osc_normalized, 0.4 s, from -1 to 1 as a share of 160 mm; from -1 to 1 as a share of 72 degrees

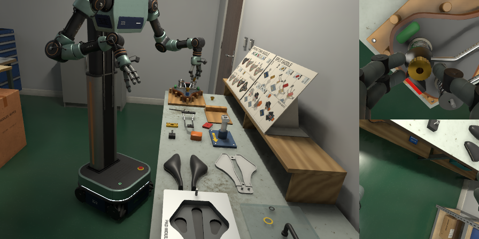R 380 -300 208, 55 -11 -83, 68 -51 52, 126, tips 0 -75 146, 12 74 147, -12 74 147. L 391 377 142, 0 0 -100, -19 -98 0, 31, tips 0 25 145, 12 -23 147, -12 -23 147. Base. Camera 1164 -1299 557, -42 83 -38, 87 49 9

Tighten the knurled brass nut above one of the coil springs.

[0.000, 0.000, 0.000, 0.000, 0.000, 0.000, -1.00, 0.000, 0.000, 0.000, 0.000, 0.000, 0.000, 0.000, 0.000, 0.000, 0.001, -0.001, 0.001, 0.000, 0.002, 0.679, 0.51, 0.000, 0.000, 0.000, 0.000, 0.000, 0.000, 0.000, 0.000, 0.000, 0.000, 0.000, 0.000]
